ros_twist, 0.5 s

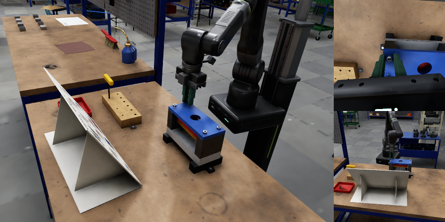R 460 174 162, 0 0 -100, -28 96 0, 19. Base. Camera 881 934 624, -35 -78 -51, -93 37 6

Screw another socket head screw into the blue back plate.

twist: {linear: {x: 0.000, y: 0.000, z: 0.001}, angular: {x: 0.00, y: 0.00, z: 0.02}}
gripper: {position: 0.008}
cmd_vel: {linear: {x: 0.000, y: 0.000}, angular: {z: 0.000}}
